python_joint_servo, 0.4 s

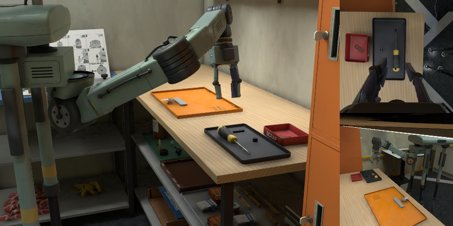R joints 34 115 -75 94 -73 113 -40, 695 91 160, 6 -26 -96, -98 -22 0, 46. Torso joints 490. Base. Camera 407 -1175 482, 8 95 -29, 100 -9 -2
arm.servo_j([0.599, 2.015, -1.316, 1.648, -1.273, 1.979, -0.691])
arm.gripper.move(0.046)
torso.move(0.490)
base.move(0.000, 0.000, 0.000)

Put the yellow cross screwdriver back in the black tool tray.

finish()
